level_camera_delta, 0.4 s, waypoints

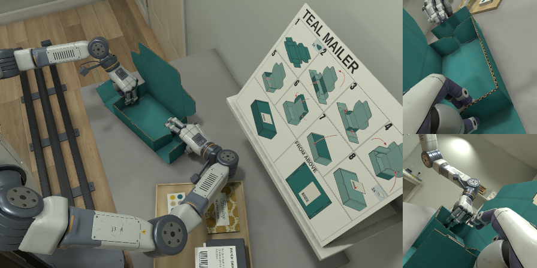R -82 1029 672, -50 70 51, -49 -71 50, 96, tips 15 -16 122, 24 106 124, 6 106 125, -10 40 66, -21 39 59. L -285 1067 865, -2 100 -6, -82 2 57, 0, tips 15 -41 123, 24 -53 125, 6 -55 125, -10 -43 56, -22 -42 51. Base. Camera 1096, 0 83 55, 100 0 0

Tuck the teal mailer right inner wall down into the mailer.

R492474511504500505497t500512503i500500500m500500499r500500500l500500500 L497512500499500502500t502480491i497510496m500510495r500500500l500500500 B500500500
